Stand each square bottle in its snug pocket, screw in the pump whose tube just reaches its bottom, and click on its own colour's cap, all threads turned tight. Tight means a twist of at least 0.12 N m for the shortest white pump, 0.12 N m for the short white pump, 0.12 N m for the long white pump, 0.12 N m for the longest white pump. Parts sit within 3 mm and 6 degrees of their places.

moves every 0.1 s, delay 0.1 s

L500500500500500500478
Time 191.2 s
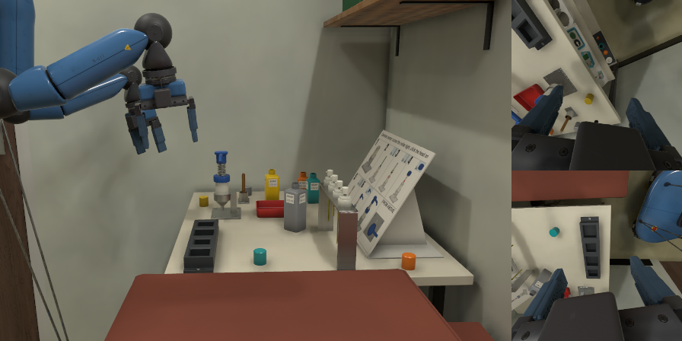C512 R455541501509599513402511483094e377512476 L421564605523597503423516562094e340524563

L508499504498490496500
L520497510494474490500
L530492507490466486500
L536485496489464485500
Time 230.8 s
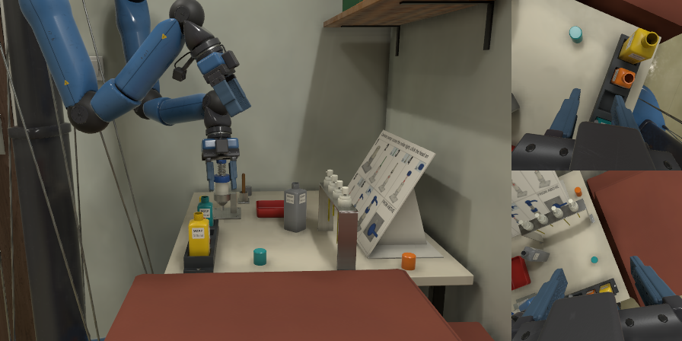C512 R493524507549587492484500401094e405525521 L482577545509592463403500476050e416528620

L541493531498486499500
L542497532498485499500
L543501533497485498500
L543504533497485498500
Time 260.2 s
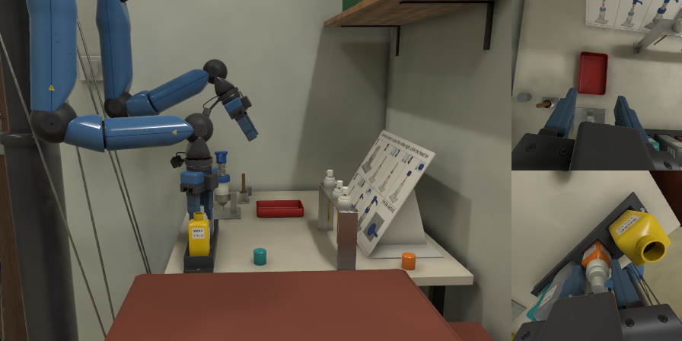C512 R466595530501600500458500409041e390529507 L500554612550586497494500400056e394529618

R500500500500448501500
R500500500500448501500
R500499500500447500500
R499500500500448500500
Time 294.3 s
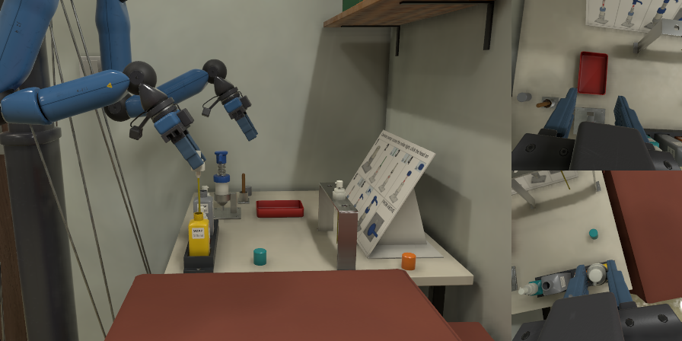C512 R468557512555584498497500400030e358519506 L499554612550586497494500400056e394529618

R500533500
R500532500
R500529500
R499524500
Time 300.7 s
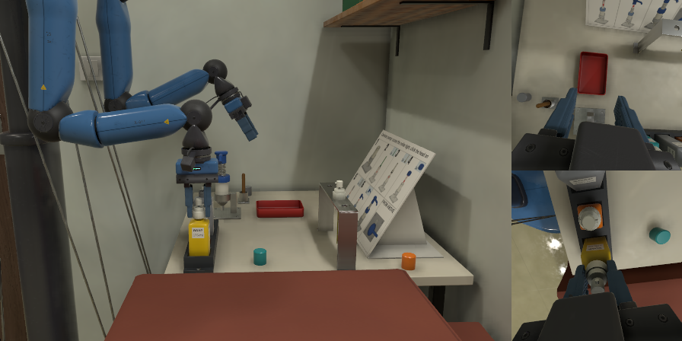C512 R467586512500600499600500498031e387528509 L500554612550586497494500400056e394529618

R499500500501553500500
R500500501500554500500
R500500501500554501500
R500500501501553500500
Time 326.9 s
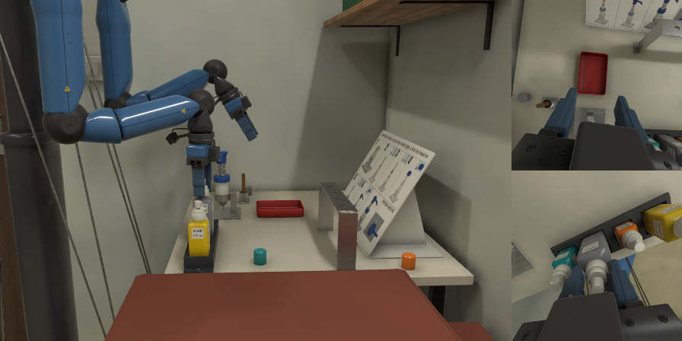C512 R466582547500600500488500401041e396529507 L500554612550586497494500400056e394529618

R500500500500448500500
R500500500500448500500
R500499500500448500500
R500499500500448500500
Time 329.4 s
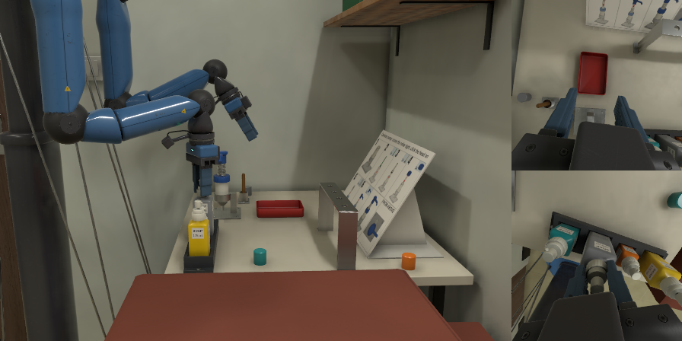C512 R466582547499600500535500406030e397529507 L500554612550586497494500400056e394529618

R500500500499551500500
R500500499499551500500
R500500499500551500500
R500500499500551500500
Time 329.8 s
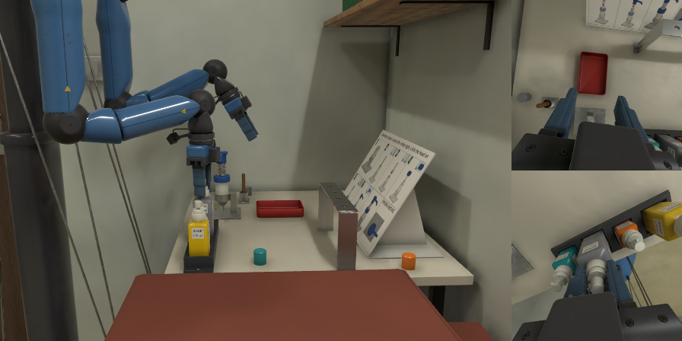C512 R466582547499600501458500409030e396529507 L500554612550586497494500400056e394529618

R499500500499551500500
R499500500499551500500
R500500499499551500500
R500500499500551500500
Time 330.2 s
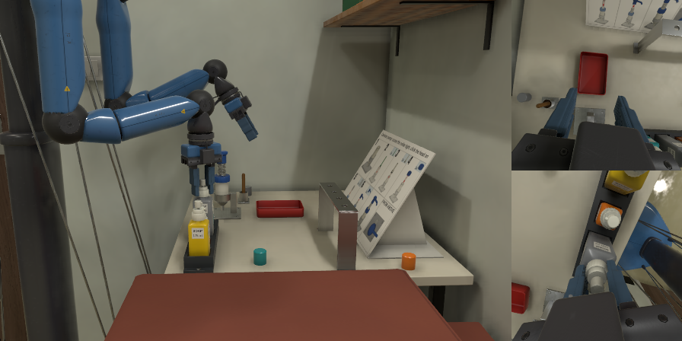C512 R466582547500600500406500466030e396529507 L500554612550586497494500400056e394529618

R500500500500551500500
R500500500500551500500
R499500500500551501500
R499500500500549501500
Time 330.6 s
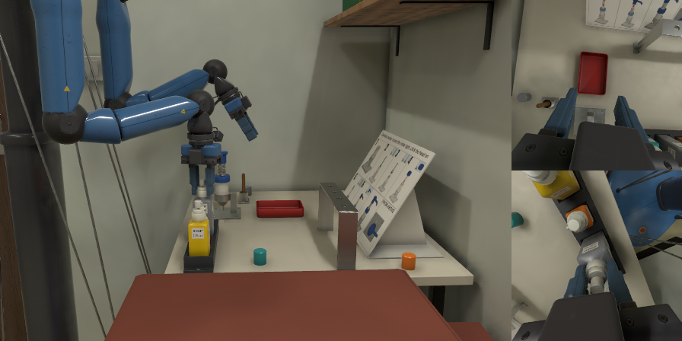C512 R466582546500600500410500543030e396529507 L500554612550586497494500400056e394529618

R499500500500536500500
R500500500500521500500
R500500500500510500500
R500500500500504500500
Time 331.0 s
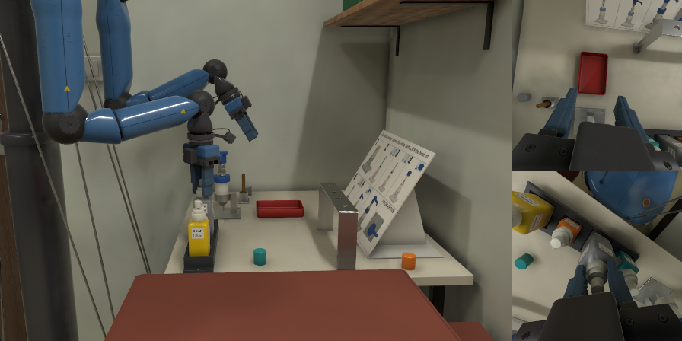C512 R466582546500600500430500571031e396529507 L500554612550586497494500400056e394529618

hold
hold
R500500500500501500510
hold
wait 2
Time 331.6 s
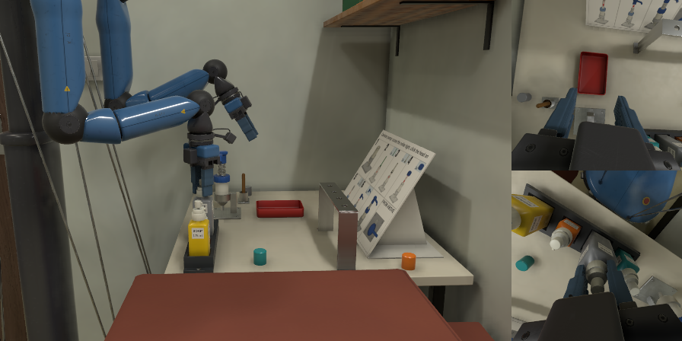C512 R466582547500600500431500572031e396529507 L500554612550586497494500400056e394529618

hold
hold
R500492500
R500477500
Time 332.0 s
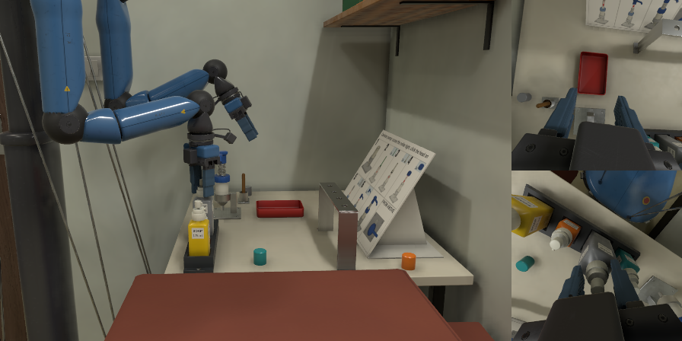C512 R466582546500600500431500573041e396529507 L500554612550586497494500400056e394529618

R500466500502489498500
R501461501505470494500
R507466495506459491515
R516479484505457489500
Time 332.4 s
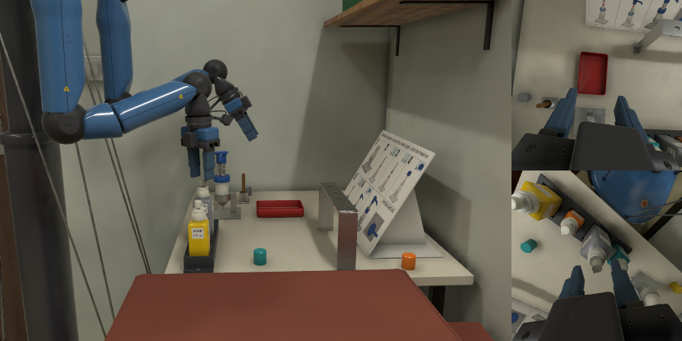C512 R466567547506600506413502549041e395529507 L500554612550586497494500400056e394529618

R523490476504458488500
R526496473502459487500
R526500472501459485500
R525505472500459484500
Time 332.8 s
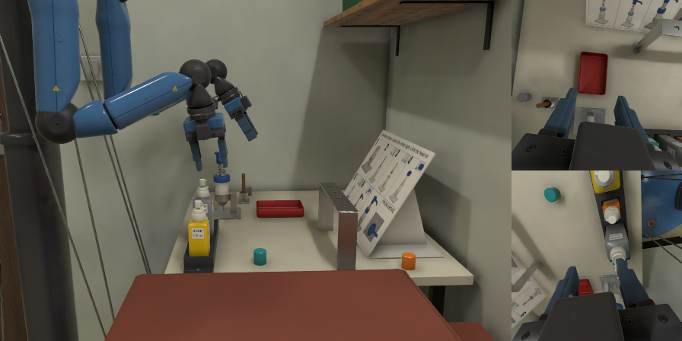C512 R477562536517597519403519488056e392529508 L499554612550586497494500400056e394529618

R524509473499460483500
R523514476497461481500
R521521478496462480500
R519527479493461481500
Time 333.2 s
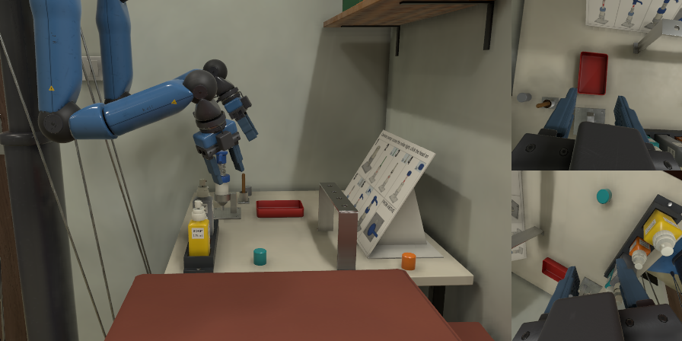C512 R486566526526592530430539440056e393529510 L500554612550586497494500400056e394529618

R516532480489459483500
R514535483486459484500
R513537484486459484500
R511538486486459484500
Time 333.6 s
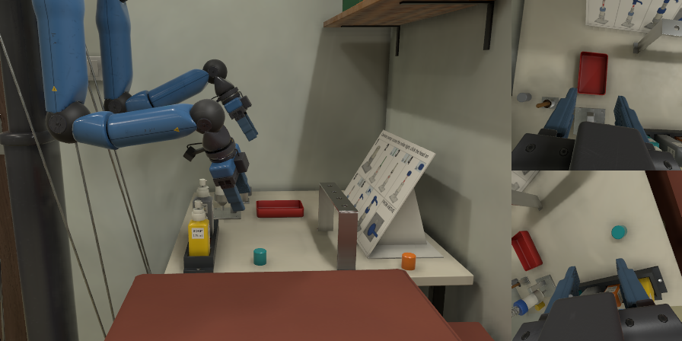C512 R494582516530589534498537407056e399529510 L500554612550586497494500400056e394529618

R510537488485459484500
R508532489485459484500
R505526492486459484500
R503516495490472489500
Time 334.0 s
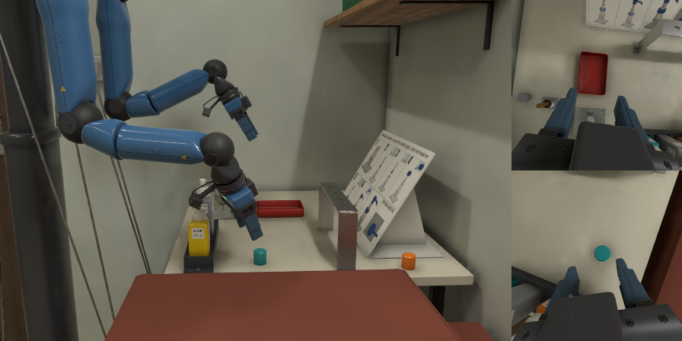C512 R498598511530589535561510421056e406529509 L500554612550586497494500400056e394529618

R501505498495489495500
hold
hold
R503509506
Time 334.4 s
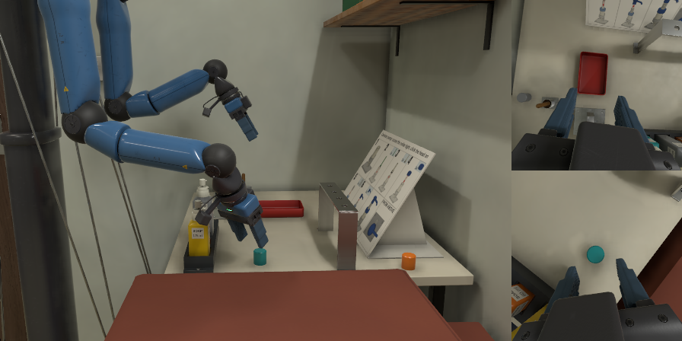C512 R499601510530589534574500433056e406529509 L500554612550586497494500400056e394529618

R507519510
R509522510
R508521509500500500487
R507518508
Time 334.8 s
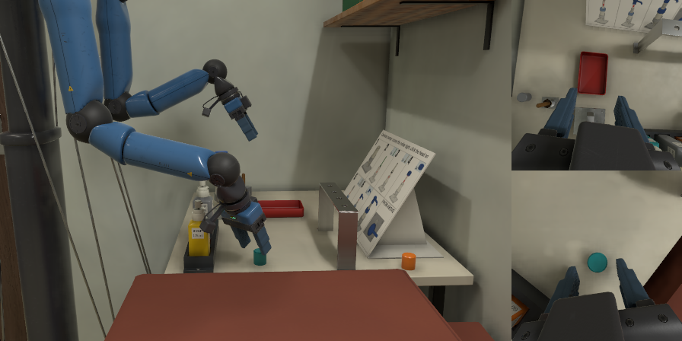C512 R502609514530589534574500433056e411529508 L500554612550586497494500400056e394529618

R505515506
R502508503
hold
hold
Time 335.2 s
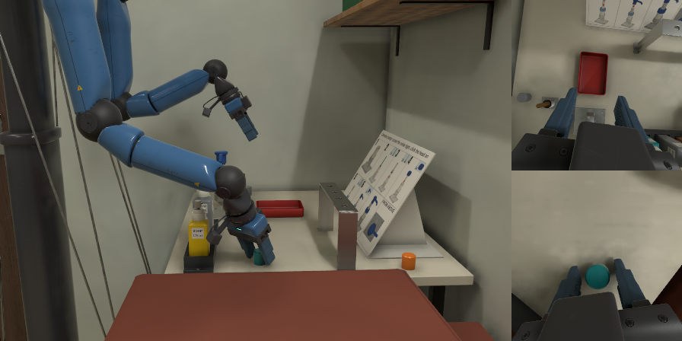C512 R504614516530589534574500433043e414529508 L500554612550586497494500400056e394529618

R500500500500500500482
hold
hold
hold
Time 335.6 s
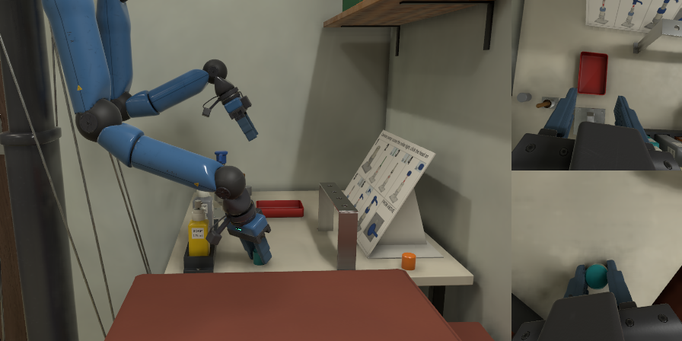C512 R504614516530589534574500433029e414528508 L500554612550586497494500400056e394529618

R500498500
R500489500
R500479500
R499473500
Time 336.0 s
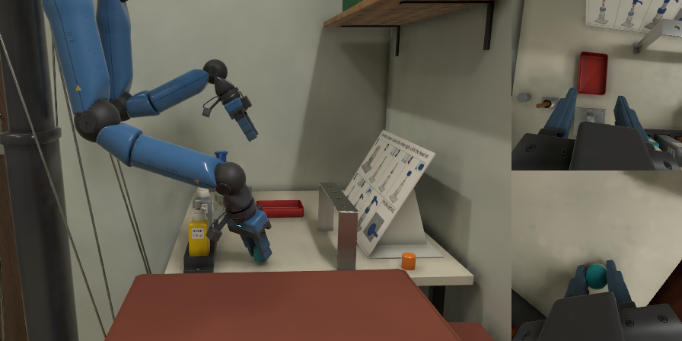C512 R504611516530589534574500433029e413529508 L500554612550586497494500400056e394529618

R499472501
R500482500
hold
hold
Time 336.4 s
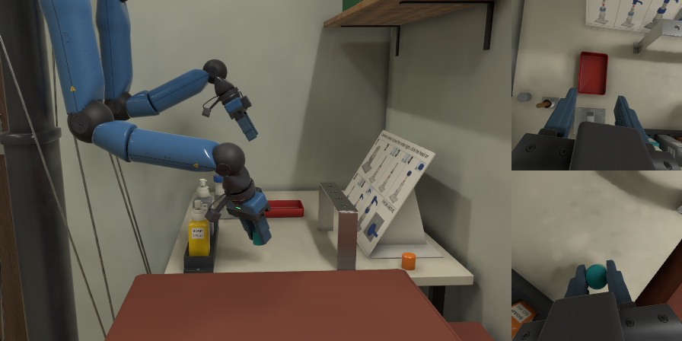C512 R504601516530589534574500433029e410529509 L499554612550586497494500400056e394529618

hold
hold
hold
R501489510500502500500
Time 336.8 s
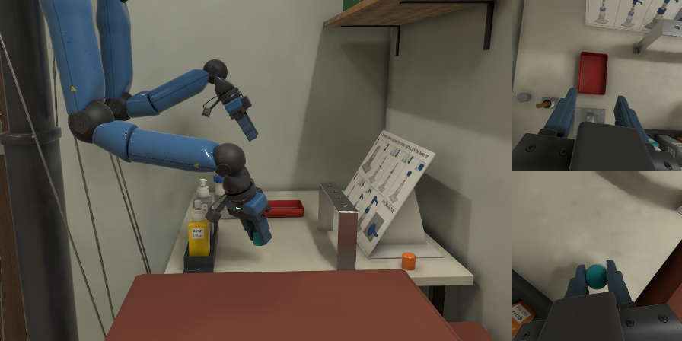C512 R504601516530589534574500433029e410529509 L500554612550586497494500400056e394529618

R501478521500504500500
R499471529500505500500
R497469533501505500500
R493470535501505500500
